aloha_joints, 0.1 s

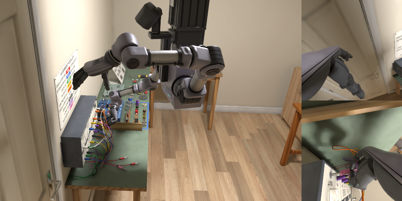R joints -5 43 67 108 -69 118, 400 -435 932, 78 62 -7, -38 39 -84, 0, tips 13 37 108, 21 51 110, 5 45 63, -12 43 56, -28 40 51. L joints 0 138 86 -22 50 164, 502 367 1620, 13 -18 -98, -98 15 -16, 96, tips 15 12 123, 26 -105 124, 5 -106 125, -16 -106 122, -40 -102 103. Torso joints 655. Base. Camera 550 1412 2103, -23 -85 -47, -97 24 4
[0.000, 2.402, 1.498, -0.387, 0.873, 2.859, 1.00, 0.015, 0.012, 0.123, 0.026, -0.105, 0.124, 0.005, -0.106, 0.125, -0.016, -0.106, 0.122, -0.040, -0.102, 0.103, -0.086, 0.757, 1.163, 1.879, -1.205, 2.064, 0.00, 0.013, 0.037, 0.108, 0.021, 0.051, 0.110, 0.005, 0.045, 0.063, -0.012, 0.043, 0.056, -0.028, 0.040, 0.051, 0.655, 0.000, 0.000, 0.000]

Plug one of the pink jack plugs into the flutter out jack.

[-0.001, 2.403, 1.497, -0.385, 0.872, 2.858, 1.00, 0.015, 0.012, 0.123, 0.026, -0.105, 0.124, 0.005, -0.106, 0.125, -0.016, -0.106, 0.122, -0.040, -0.102, 0.103, -0.048, 0.767, 1.109, 1.866, -1.243, 2.011, 0.01, 0.016, 0.045, 0.105, 0.020, 0.043, 0.105, 0.005, 0.044, 0.063, -0.012, 0.042, 0.056, -0.027, 0.039, 0.051, 0.655, 0.000, 0.000, 0.000]
